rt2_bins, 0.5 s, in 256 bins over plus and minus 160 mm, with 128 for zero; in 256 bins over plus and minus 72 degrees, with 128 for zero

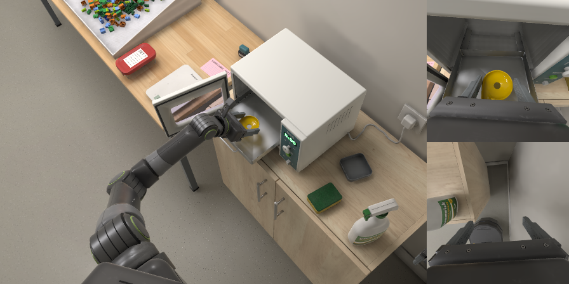R 642 -234 172, 0 0 -100, 0 -100 0, 110. L 603 458 122, 75 -5 -66, -7 -100 0, 69. Camera 179 -119 1297, 22 44 -87, 78 -61 -12

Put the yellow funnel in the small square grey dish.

0 128 128 128 128 128 128 0 124 119 137 128 128 130 103
